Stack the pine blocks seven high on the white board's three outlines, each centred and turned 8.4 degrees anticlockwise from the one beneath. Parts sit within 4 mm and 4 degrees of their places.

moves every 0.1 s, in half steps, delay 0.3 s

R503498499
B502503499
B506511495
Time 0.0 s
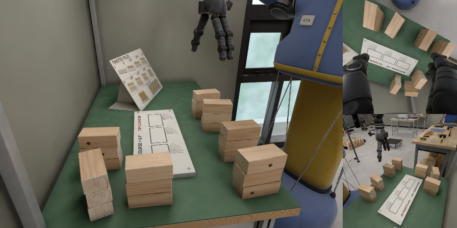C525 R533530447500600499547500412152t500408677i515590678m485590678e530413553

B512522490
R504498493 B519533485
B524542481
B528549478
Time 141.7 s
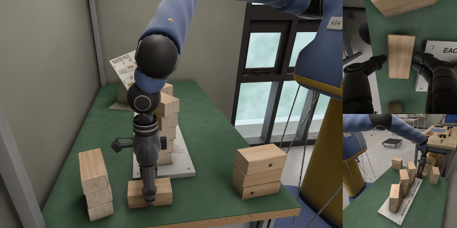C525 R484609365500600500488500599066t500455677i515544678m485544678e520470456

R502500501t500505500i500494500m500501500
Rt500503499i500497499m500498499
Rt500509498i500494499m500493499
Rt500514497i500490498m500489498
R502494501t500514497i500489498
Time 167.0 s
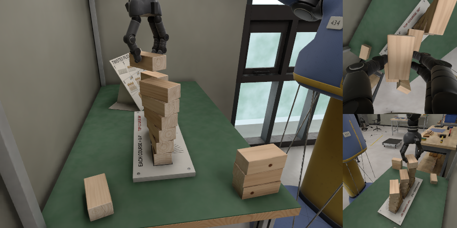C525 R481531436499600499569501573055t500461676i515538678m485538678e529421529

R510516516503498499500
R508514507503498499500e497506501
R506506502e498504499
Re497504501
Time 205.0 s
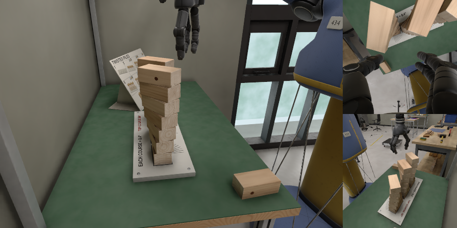C525 R512526421500600500528500596085t500446677i515553678m485553678e535411524

R563580444498484499500
R561578446498484499500e477540432
R561578446500482500500
R561578446498482499500
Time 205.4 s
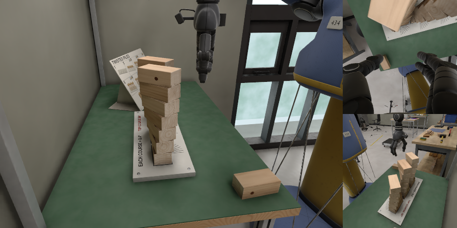C525 R525541409500600501516499599085t500445677i515553678m485553678e529417511

R561580446498484499500
R561580446498484499500
R561578446497484501500e490552417
R561578446497484501500e495552415
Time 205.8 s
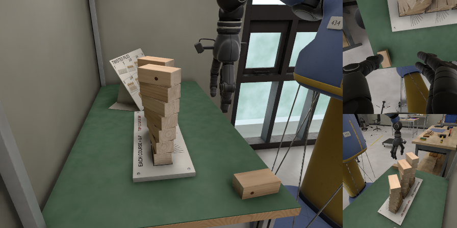C525 R538558397500600501503499600085t500445677i515553678m485553678e525426494

R561578444500482500500e497554413
R558576449500484500500e500556418
R550570455497486501500e503552430
R540560466497490501500
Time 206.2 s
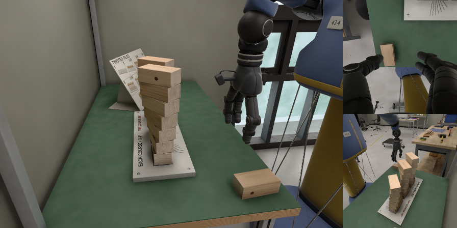C525 R550575385500600500491500600085t500445677i515553678m485553678e523436476

R528548477498492499500
R517538486
R509528492
R506516495
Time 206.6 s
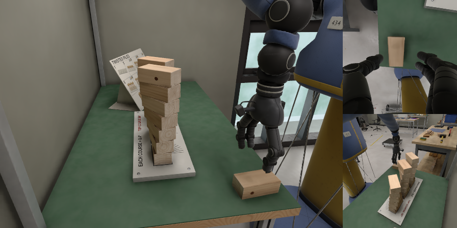C525 R559589377500600500481500598085t500445677i515553678m485553678e524447459

R503504497
hold
hold
hold
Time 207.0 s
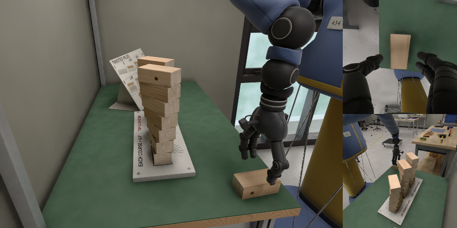C525 R562598374501600500479500598085t500445677i515553678m485553678e524452456

hold
R502500501
hold
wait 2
R503510499501498503500t500505500i500495500m500495500
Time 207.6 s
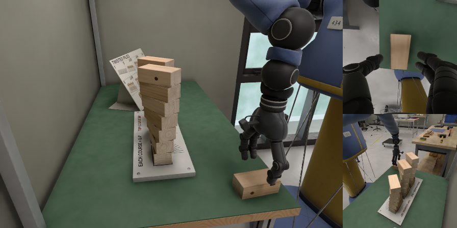C525 R562598374500600500479500598085t500445677i515553678m485553678e523452456

R503524497
R503536497502498501500t500505500i500495500m500495500
R503540499t500505500i500495500m500495500
R503536499t500505500i500495500m500495500
R503530499t500505500i500495500m500495500
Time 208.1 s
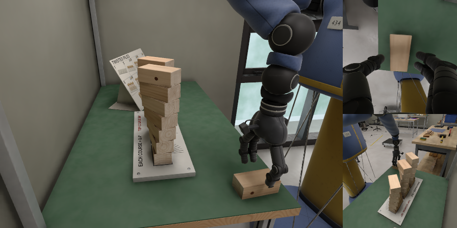C525 R562601374500600500478500598077t500450677i515550678m485550678e524454454

R503522499t500505500i500495500m500495500
R502516501t500505500i500495500m500495500
R502508501t500505500i500495500m500495500
R503504499t500505500i500495500m500495500
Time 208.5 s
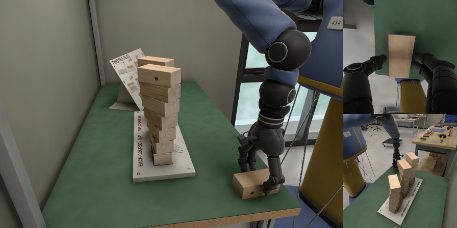C525 R562609374500600501478499597066t500455677i515544678m485544678e523460452

Rt500500499i500495500m500495500
Rt500503499i500498499m500498499
Rt500509499i500494499m500494499
Rt500515497i500491498m500491498
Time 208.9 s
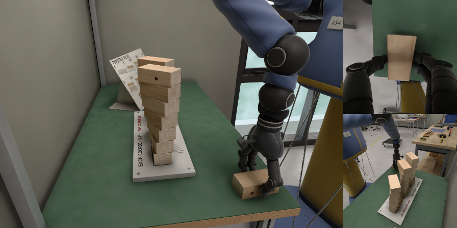C525 R562611374500600501478499597057t500460677i515540678m485540678e523462452

R502496501t500515497i500490498m500490498
R501480504498500499500t500515497i500489498m500489498e498484512
R501462509
R500448521498504499500i500488498
R497444537500506500500
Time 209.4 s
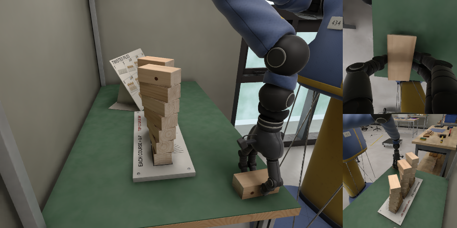C525 R562611374500600501478499597055t500461676i515539678m485539678e523462452

R490442560500508500500
R487440576502512501500
R484440585502514501500e488452593
R482440585503514499500e491454596
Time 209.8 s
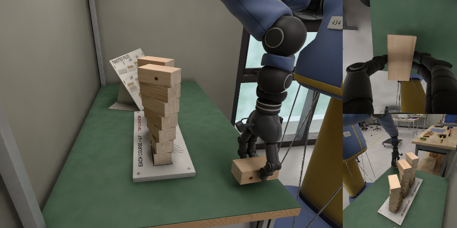C525 R562602378500600499480501598055t500461676i515539678m485539678e522455459

R480438586503514499500e496452601
R477438583503514499500e499456606
R473440582502514501500e502458609
R469438580502514501500e508460609
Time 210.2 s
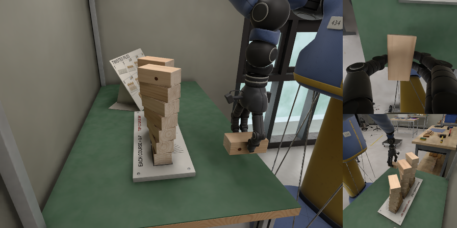C525 R558588398500600499490501600055t500461676i515539678m485539678e519445478

R467438580503514499500e514460611
R464438577503514499500e518464610
R460438574502514501500e521466609
R457436572502514501500e525470608
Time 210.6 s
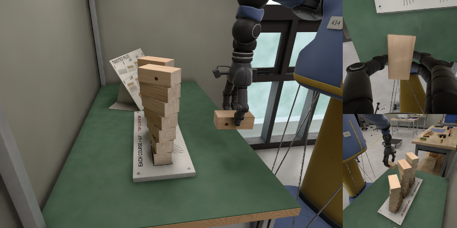C525 R551575416499600499501501600055t500461677i515538678m485539678e520435501

R455438572502514501500e531472604
R453436569503514499500e534474600
R450436568503514499500e536478595
R446436565502514501500e537482589
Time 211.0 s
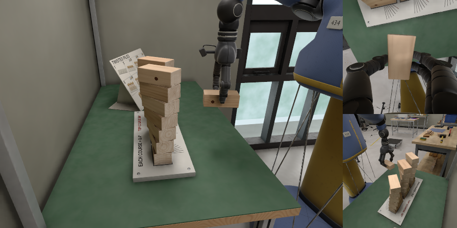C525 R542563432500600499511501599055t500461677i515538678m485539678e525427524

R443438562502516501500e538484581
R440436559502516501500e536486574
R439436556502514501500e534488565
R435438555502514501500e533490556
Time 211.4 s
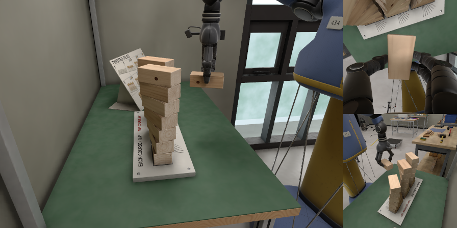C525 R531550447500600499522501598055t500461677i515538678m485539678e533422545

R433442555502514501500e529492547
R430444552502514501500e524494537
R424450550501514503500e518496529
R421456547501516503500e512498521
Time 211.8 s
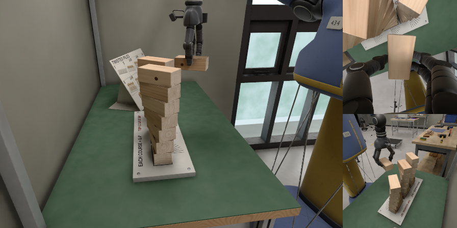C525 R517537460500600499532501595055t500461677i515538678m485539678e541419560

R417460545502516501500e507498511
R415462545504516501500e503498503
R421468538501514503500e499498496
R432476531501512503500
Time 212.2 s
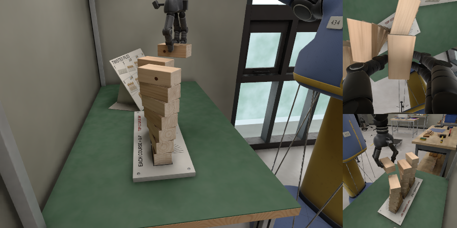C525 R501527471500600499542501591055t500461677i515538678m485539678e546418567

R452490521501508503500
R467502511
R482510505501502503500
R493510502
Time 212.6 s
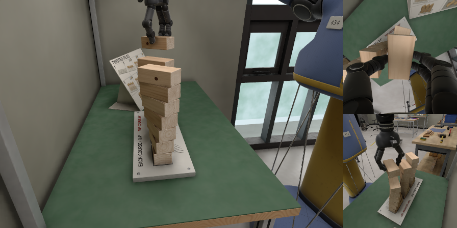C525 R485522479501600499551501586055t500461677i515538678m485539678e547417568

R499506502
hold
hold
R503494497
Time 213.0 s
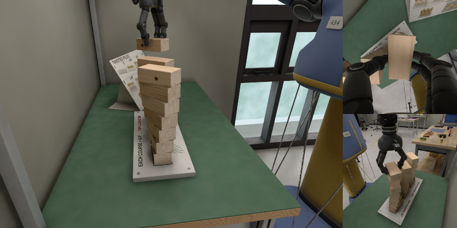C525 R481525480500600499552501585055t500461677i515538678m485539678e545419567

hold
hold
hold
R503494497
hold
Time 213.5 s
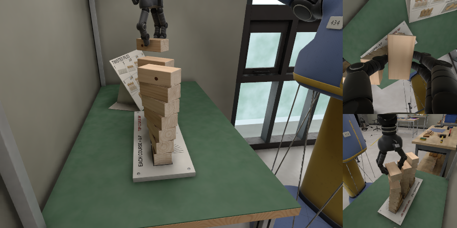C525 R481525480500600499552501585055t500461677i515538678m485539678e545419567

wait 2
R504512499502502501500
R504528501
R502540501500502500500
R503542499
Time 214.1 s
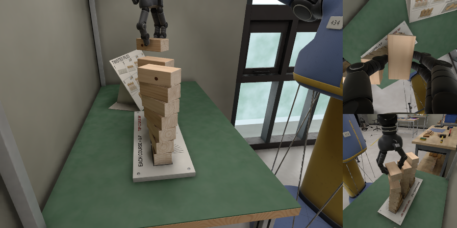C525 R481524480500600499552501585055t500461677i515538678m485539678e545419567

R504538499e487520500
R504528499
R505516497
R503510499
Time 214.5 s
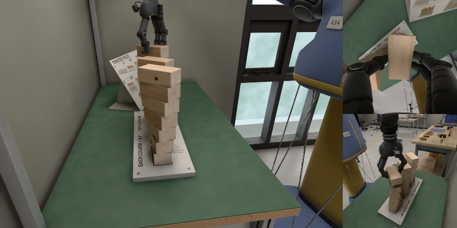C525 R481533480500600500553500585055t500461677i515538678m485539678e543423567

hold
hold
hold
Rt500511498i500491499m500491499
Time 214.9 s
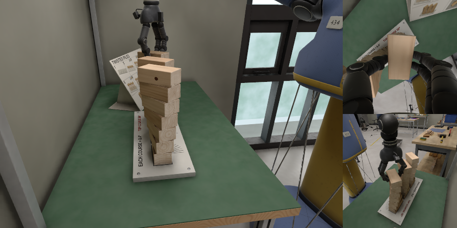C525 R481538480500600500553500585055t500461677i515538678m485538678e542425567

R503496499t500504500i500497500m500497500
Rt500499500i500501500m500501500
Rt500498500i500502500m500502500
Rt500497500i500503500m500503500
Rt500496500i500504500m500504500
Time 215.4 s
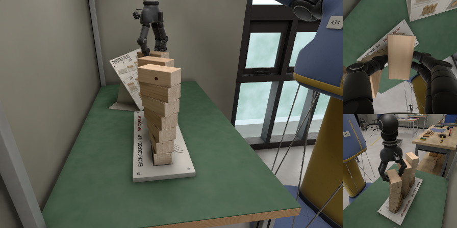C525 R481538481500600500553500585056t500460677i515539678m485539678e542425567

Rt500489500i500511500m500511500
Rt500488500i500512500m500512500
R505486497
R505470497
R507454498
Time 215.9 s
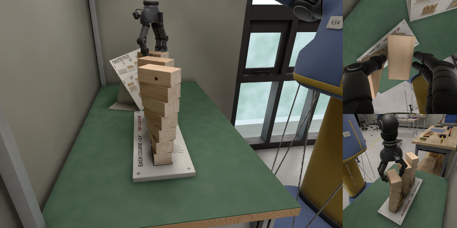C525 R481538481500600500553500585068t500454677i515545678m485545678e542425567

R511444497
R525440495501500498500e517474499
R542442494
R562448490
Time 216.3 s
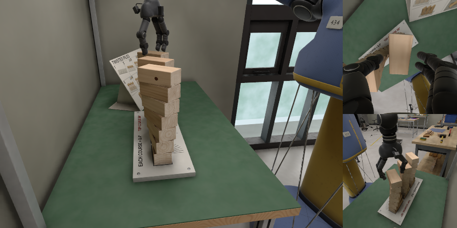C525 R481531480499600500553501585085t500445677i515553678m485553678e543423568

R574454490
R579456489e532468512
R574460490e541452504
R566464489e534462504
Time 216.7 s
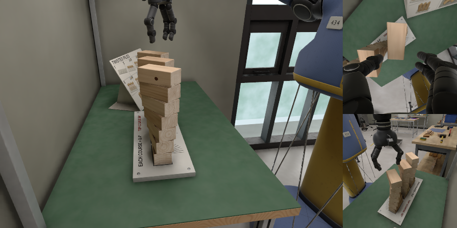C525 R491520479500600500553500585086t500445677i515553678m485553678e548417570

R555472490e520482508
R540480493
R526486496
R518490497
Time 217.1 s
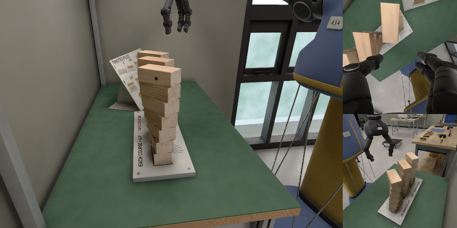C525 R506513477499600500553500585086t500445677i515553678m485553678e556409572

hold
hold
hold
hold
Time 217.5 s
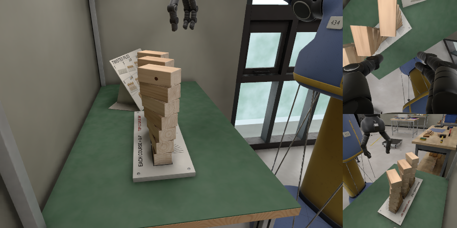C525 R510510477500600500553500585086t500445677i515553678m485553678e558408573

hold
hold
hold
hold
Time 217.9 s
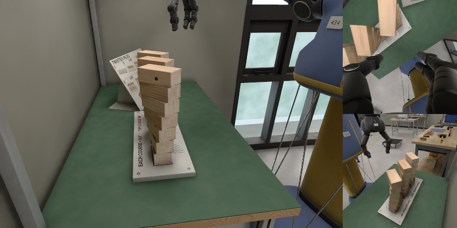C525 R511510477500600500553500585086t500445677i515553678m485553678e558408573

hold
hold
hold
hold
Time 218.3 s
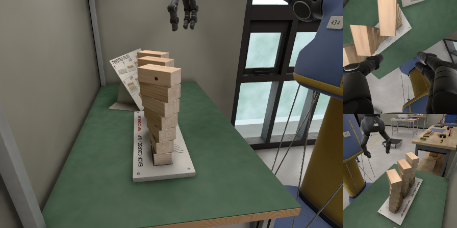C525 R511510477500600500553500585086t500445677i515553678m485553678e558408573

done
